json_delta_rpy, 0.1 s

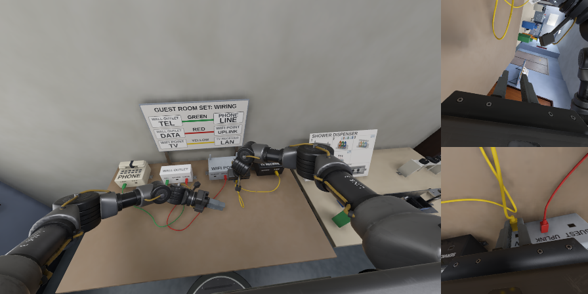R 590 -148 897, 26 -1 -96, 1 100 0, 14. L 416 -42 968, -25 -93 -26, -7 -25 97, 26. Base. Camera 132 -9 1621, 71 -7 -70, -10 -99 0

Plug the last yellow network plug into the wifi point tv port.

{"right": {"position": {"x": 3.3, "y": -0.5, "z": -0.4}, "grip": 0.00}}
